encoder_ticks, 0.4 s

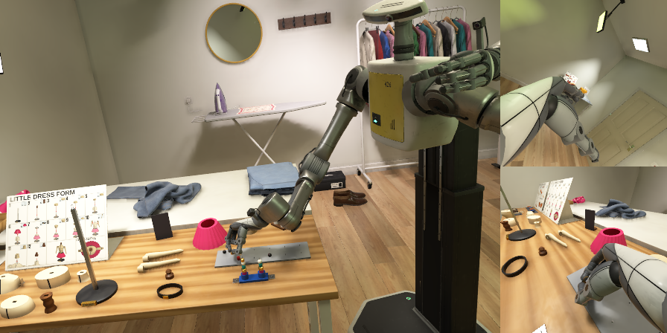R joints 36 5 -56 67 -17 -81 139, 709 -18 791, 51 24 -83, 44 -90 1, 0, tips 18 40 122, 19 61 124, 7 47 74, -10 44 65. L joints -35 56 92 140 -114 68 -69, 329 530 1380, 97 -19 -11, -20 -98 -9, 104, tips 9 10 133, 25 -112 135, 6 -113 135, -11 -113 131. Torso joints 784. Base. Camera 800 1211 1481, -15 -94 -30, -97 20 -13
2454,2102,1416,2813,1849,1130,3632,0,18,40,122,19,61,124,7,47,74,-10,44,65,1648,2686,3092,3640,751,2818,1258,104,9,10,133,25,-112,135,6,-113,135,-11,-113,131,784,0,0,2048

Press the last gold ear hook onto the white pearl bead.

2426,2147,1382,2968,1868,1156,3510,0,18,44,120,20,56,122,7,48,72,-10,44,65,1648,2685,3091,3640,750,2817,1258,104,9,10,133,25,-112,135,6,-113,135,-11,-113,131,784,0,0,2048
